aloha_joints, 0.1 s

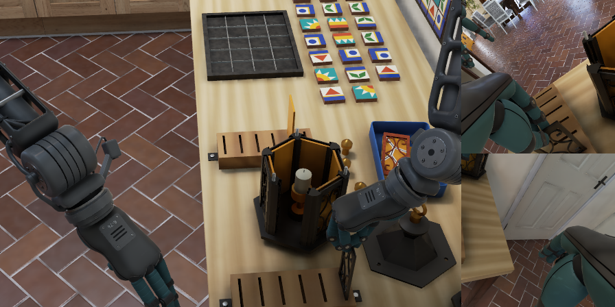R joints -45 15 0 119 13 -35 -4, 265 -260 1005, 1 0 -100, 98 17 1, 96, tips 15 -12 123, 21 106 124, 4 106 125, -13 107 122. L joints 61 19 -119 65 129 -43 -107, 388 58 961, 1 0 -100, 59 81 0, 0, tips 15 -38 124, 23 -52 126, 7 -52 125, -10 -41 58. Torso joints 700. Base. Camera 733 -499 1752, -55 47 -69, 65 76 0
[1.066, 0.333, -2.074, 1.135, 2.258, -0.751, -1.870, 0.00, 0.015, -0.038, 0.124, 0.023, -0.052, 0.126, 0.007, -0.052, 0.125, -0.010, -0.041, 0.058, -0.793, 0.256, -0.003, 2.078, 0.232, -0.619, -0.070, 1.00, 0.015, -0.012, 0.123, 0.021, 0.106, 0.124, 0.004, 0.106, 0.125, -0.013, 0.107, 0.122, 0.700, 0.000, 0.000, 0.000]

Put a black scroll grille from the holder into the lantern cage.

[1.116, 0.352, -2.082, 1.209, 2.229, -0.777, -1.842, 0.00, 0.017, -0.054, 0.118, 0.021, -0.044, 0.123, 0.006, -0.045, 0.121, -0.010, -0.042, 0.057, -0.793, 0.256, -0.002, 2.078, 0.232, -0.619, -0.070, 1.00, 0.015, -0.012, 0.123, 0.021, 0.106, 0.124, 0.004, 0.106, 0.125, -0.013, 0.107, 0.122, 0.700, 0.000, 0.000, 0.000]
